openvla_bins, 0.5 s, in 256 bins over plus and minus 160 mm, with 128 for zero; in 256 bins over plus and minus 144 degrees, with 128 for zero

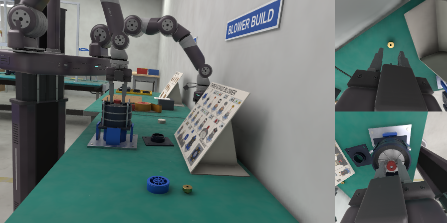R -196 -46 991, -9 98 18, -98 -5 -21, 36. L 160 22 1264, -9 98 18, -56 10 -82, 43. Base. Camera 326, 9 -98 -18

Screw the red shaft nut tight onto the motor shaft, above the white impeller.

128 128 128 133 73 118 97 128 128 128 128 128 128 118 128 128 128
